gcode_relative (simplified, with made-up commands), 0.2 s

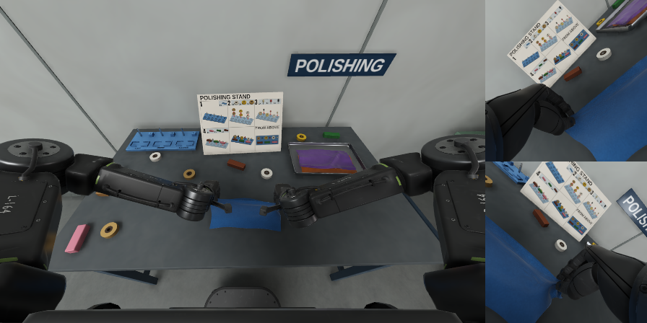R 410 -124 107, 6 0 -100, 100 -6 6, 0, tips 13 28 104, 19 39 104, 4 38 106, -11 38 102, -23 40 92. L 423 95 107, 5 -1 -100, -100 5 -5, 0, tips 14 -34 103, 18 -45 105, 4 -44 105, -11 -39 102, -23 -41 92. Base. Head 0 48. Camera 133 0 629, 67 0 -74, 0 -100 0

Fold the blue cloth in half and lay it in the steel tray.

T1 G91 G1 X17.8 Y-0.5 Z20.4 A0.0 B-1.6 C0.2 S0.0
T2 G91 G1 X16.2 Y0.0 Z20.0 A0.0 B-1.6 C0.0 S0.0
